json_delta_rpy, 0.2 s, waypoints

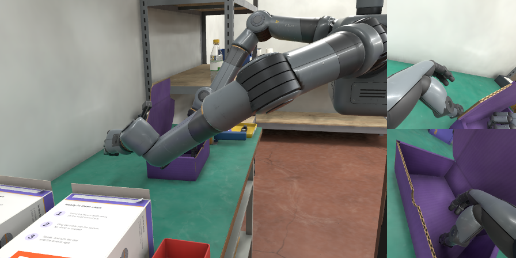R 597 -30 779, 0 0 -100, 75 66 0, 60, tips 17 9 124, 27 85 125, 6 86 124, -16 85 121. L 690 181 887, 6 -87 -49, -100 -7 0, 59, tips 17 -9 124, 27 -85 125, 6 -85 125, -16 -85 121. Base. Camera 208 1071 1199, 29 -92 -27, -96 -29 -3

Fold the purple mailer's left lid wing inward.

{"right": {"position": {"x": -0.7, "y": -2.0, "z": -8.5}, "rotation": {"roll": 0.0, "pitch": 0.2, "yaw": 0.1}, "grip": 0.64, "thumb": {"thumb_x": -1.0, "thumb_y": -1.0, "thumb_z": -1.0}, "index": {"index_x": -0.1, "index_y": 0.3, "index_z": 0.1}, "middle": {"middle_x": 0.0, "middle_y": 2.8, "middle_z": 0.9}, "ring": {"ring_x": -0.1, "ring_y": 0.2, "ring_z": 0.0}}, "left": {"position": {"x": -19.5, "y": -9.7, "z": -1.2}, "rotation": {"roll": 0.0, "pitch": 0.1, "yaw": -0.2}, "grip": 0.63, "thumb": {"thumb_x": 0.0, "thumb_y": 0.6, "thumb_z": -0.1}, "index": {"index_x": 0.2, "index_y": 0.1, "index_z": 0.0}, "ring": {"ring_x": 0.1, "ring_y": 0.0, "ring_z": 0.0}}, "base": {"forward": -0.1, "left": 0.0, "turn_left": 0.0}}
